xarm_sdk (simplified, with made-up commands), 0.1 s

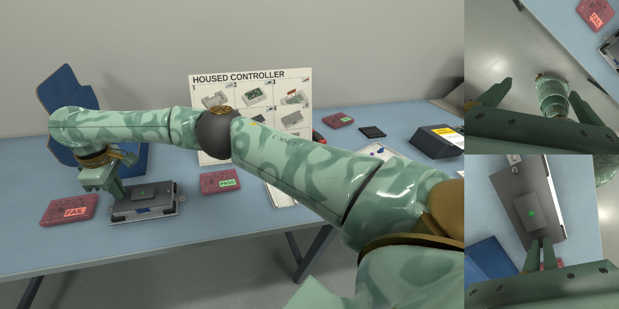R 607 -27 67, 0 -1 -100, -82 58 -1, 8. L 456 242 242, 0 0 -100, 0 -100 0, 110. Base. Head -39 41. Camera 159 -53 495, 58 -47 -66, -63 -78 0
right.set_servo_cartesian([607.0, -27.0, 66.8, -179.6, -0.3, -125.1])
right.set_gripper_position(63)
left.set_servo_cartesian([456.2, 241.5, 242.3, -180.0, 0.1, 0.0])
left.set_gripper_position(850)
base.move(0.0, 0.0, 0.0)
head.move(-39.0, 41.5)

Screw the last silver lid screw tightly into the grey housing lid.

right.set_servo_cartesian([609.6, -19.5, 67.1, -179.5, -0.3, -125.1])
right.set_gripper_position(51)
left.set_servo_cartesian([456.1, 241.6, 242.3, -180.0, 0.0, 0.0])
head.move(-38.9, 41.5)
